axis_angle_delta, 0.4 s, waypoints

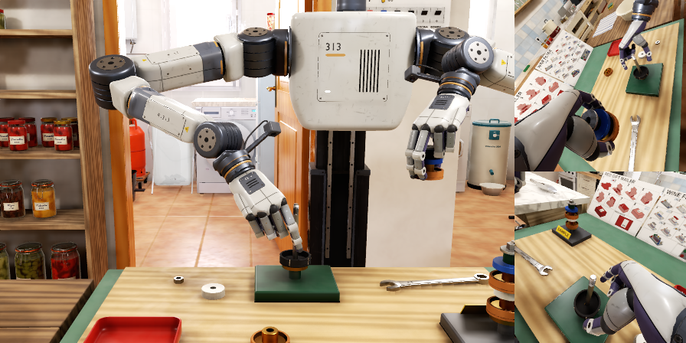R 448 -149 113, -17 39 -91, 91 40 1, 50, tips 15 2 124, 15 91 126, 6 43 74, -10 40 66, -21 39 60. L 408 106 235, 0 0 -100, -76 66 0, 51, tips 15 -13 124, 24 -79 125, 6 -79 126, -10 -43 56, -22 -42 51. Base. Camera 1378 -158 423, -98 -5 -20, -5 100 0

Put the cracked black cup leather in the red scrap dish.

right position: -0.5 0.8 -2.2; gripper: 5.0; thumb: 0.0 0.0 0.0; index: 0.0 0.0 0.0; middle: 0.0 0.0 0.0; ring: 0.0 0.0 -0.1; little: 0.0 0.0 0.0
left position: 0.0 0.0 0.1; gripper: 3.6; thumb: 0.3 -1.9 -0.3; index: -0.2 0.9 -0.1; middle: 0.0 0.9 -0.2; ring: 0.0 0.0 0.0; little: 0.0 0.0 0.0
base: 0.0 0.0 0.0
